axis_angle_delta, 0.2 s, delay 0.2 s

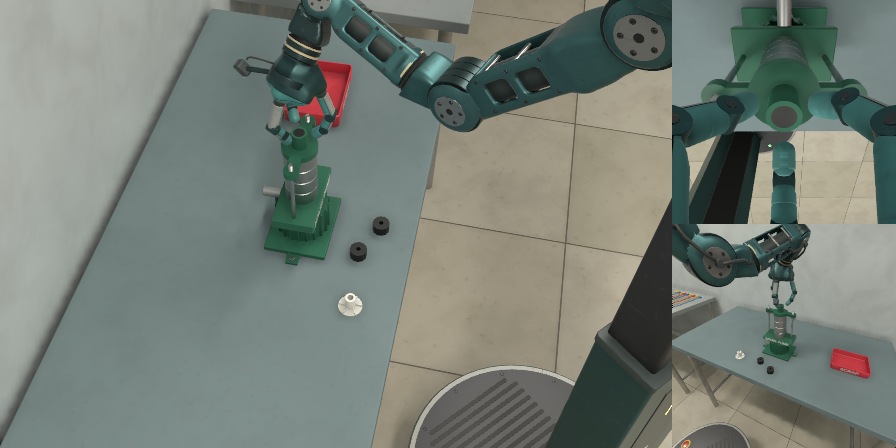R 526 220 276, 0 0 -100, 20 -98 0, 41, tips 0 -29 153, 25 14 153, -25 14 152. Base. Camera -356 781 1363, 49 -36 -79, -59 -81 0

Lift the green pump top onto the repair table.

position: 0.0 0.0 -1.8; rotation: 0.25 -0.97 -0.03 0.1; gripper: 2.8; thumb: 0.0 0.8 -0.2; index: -0.9 -0.5 -0.3; middle: 0.9 -0.5 -0.3
base: 0.0 0.0 0.0
